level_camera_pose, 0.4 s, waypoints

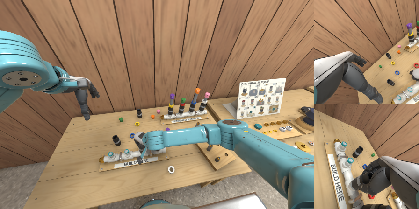R -87 573 273, 0 100 0, -67 0 74, 29, tips 13 26 124, 23 69 125, 4 70 125. L -239 262 282, 0 100 0, 17 0 -98, 96, tips 15 12 123, 21 -106 124, 4 -106 125. Base. Camera 701, 0 68 73, 100 0 0
R478643318500600500433500574029t500500500i500500500m500500500 L440565320500600500517500402096t500500500i500500500m500500500 B500500500

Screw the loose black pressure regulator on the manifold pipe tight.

R478643319499600500479500598014t510552469i496462481m501478491
